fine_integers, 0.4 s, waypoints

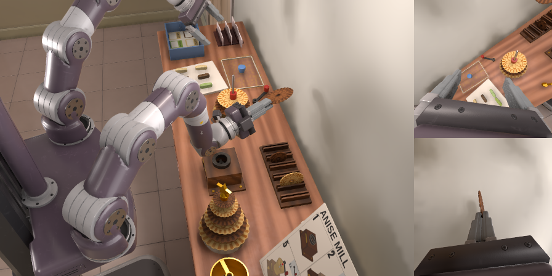R 613 25 237, 98 9 20, -22 42 88, 4. L 605 378 299, 58 -27 -77, -76 -52 -39, 94. Base. Camera 96 -701 1035, 27 63 -73, 90 -43 -3
61263,2481,23747,7094,12536,10071,394,60497,37842,29861,-24613,14960,-10399,9400,0,0,0

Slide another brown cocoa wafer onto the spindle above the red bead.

61201,4932,24241,3826,12726,8926,690,60488,37837,29868,-24615,14962,-10399,9400,-3,-4,-2
